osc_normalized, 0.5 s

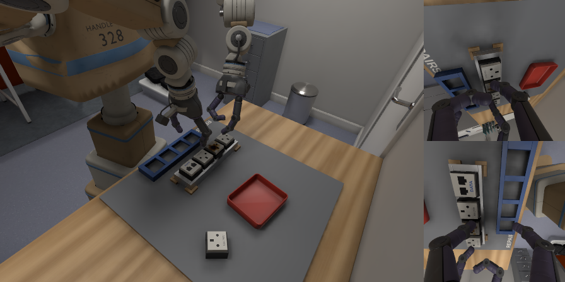R 372 -138 88, 4 20 -98, -96 26 2, 66, tips 0 -42 145, 0 41 146. L 444 -71 86, 9 -48 -87, 94 -26 24, 0, tips 0 0 146, 0 -12 108. Base. Camera 585 -581 497, -25 71 -66, 93 37 6

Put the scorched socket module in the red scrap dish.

[0.337, 0.119, -0.014, 0.003, -0.008, -0.001, -0.05, 0.000, 0.000, 0.000, 0.000, 0.000, 0.000, 0.003, 0.003, 0.000, 0.000, 0.000, 0.000, 1.00, 0.000, 0.000, 0.000, 0.000, 0.000, 0.000, 0.000, 0.000, 0.000]
